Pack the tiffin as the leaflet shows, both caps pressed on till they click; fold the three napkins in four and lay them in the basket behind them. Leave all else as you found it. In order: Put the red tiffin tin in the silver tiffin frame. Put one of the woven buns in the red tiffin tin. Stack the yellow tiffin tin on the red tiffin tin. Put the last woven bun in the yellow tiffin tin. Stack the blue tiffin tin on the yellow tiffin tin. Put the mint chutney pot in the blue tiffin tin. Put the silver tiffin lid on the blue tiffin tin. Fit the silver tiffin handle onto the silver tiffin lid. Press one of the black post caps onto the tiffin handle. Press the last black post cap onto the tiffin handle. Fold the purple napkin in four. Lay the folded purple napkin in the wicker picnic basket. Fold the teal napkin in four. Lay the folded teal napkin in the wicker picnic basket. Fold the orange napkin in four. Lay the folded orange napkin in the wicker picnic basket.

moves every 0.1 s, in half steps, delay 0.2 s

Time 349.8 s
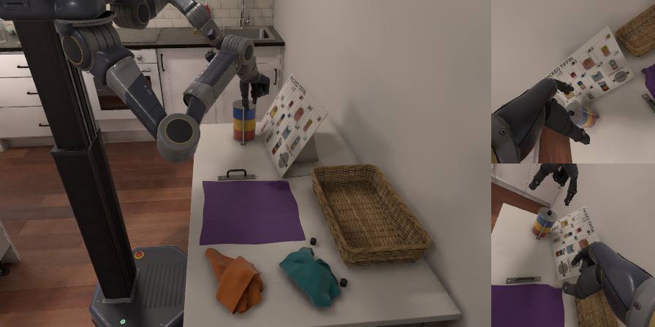C534 R507611501502600503541496591026t515519624i515575625m507544574r490541566l479539560e463594413 L490607560500600500403500478096t515510624i523397625m506395625r490460567l479461560e429542624

R496500446 L501508460500528500500i500504499m500505500l500500501e519500494
R499500444502502498500 L499506462500526498500i500504500m500505500e516504495
R499502444502502498500 L499506460498526498500i501504500m500505500e519506492
R496502446502502498500 L501506460498526500500i501503500m500505500
R496502446502502498500e464504477 L501508460500526500500t499493499i500505500m500505500
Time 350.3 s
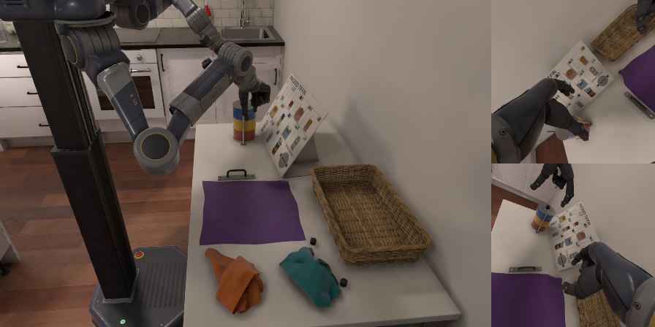C534 R507611486503600506544493590026t515519624i515575625m507544574r490541566l479539560e453598405 L491609549501600500400501503087t515505624i523404625m506402625r490460566l479461560e434543622

R499502444502504498500 L501508462500526498500t499503499i500501500m500501500
R499502444 L499508460500528498500t500496500i500504500m500504500l501500499
R496500446502502500500 L499508462498528498500t500497500i500504500m500505500l501500500
R496500446502502500500 L501508462498526500500t500490500i500505500
R496502446502504498500 L499508462500526500500t500492499i500504500m500505500
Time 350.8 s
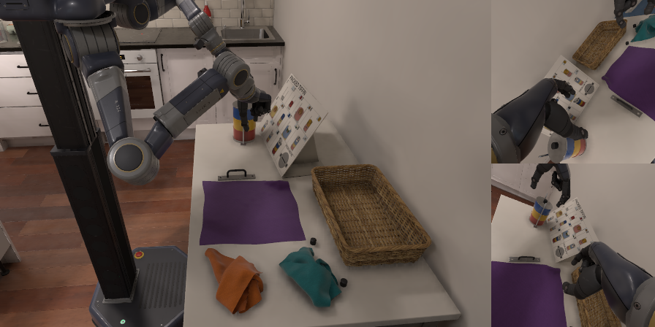C534 R507612471505600508546490588026t515519624i515575625m507544574r490541566l479539560e442600400 L492612538501600500404501529080t515503625i524408625m506407625r490460566l478461560e440544619

R498502446 L499506462500526498500t500492499i500505500m500505500e525498484
R498502446502502500500 L501506460498526498500t500497500i500504500m500505500e525492484
R498502448504502500500 L501506462498526500500t500495500i500505500m500505500e526498480
R498502454502502498500 L499506468500524500500t500496500i500502500m500501500e521500486
R497500464500502498500 L498506476500518498500t500490500i500504500m500503500r500499498l500500498e517502487
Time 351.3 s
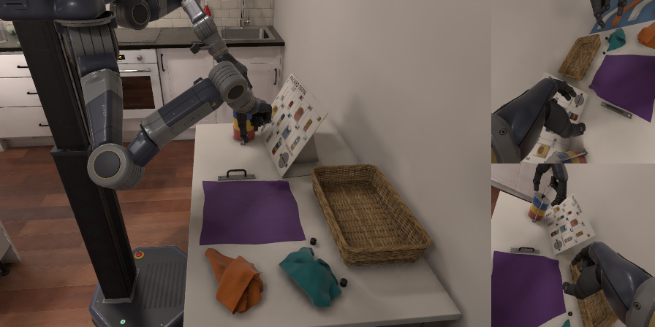C534 R506612457506599510548488587026t515519624i515575625m507544574r490541566l479539560e433602397 L492614528502600499413502549060t515490624i524416625m506415625r490460566l479461560e447544615

R496498478 L499502484500512498500t500499500i500501500m500501500r500500501l500500499e513498491
R497500488 L499500492t500494500i500505500m500505500r500500499e509500493
L498500498498502500500t500503500i500501500m501501500r500500501l500500501e502498498
Li500499500
L498498502500500500500i500498500m500499500
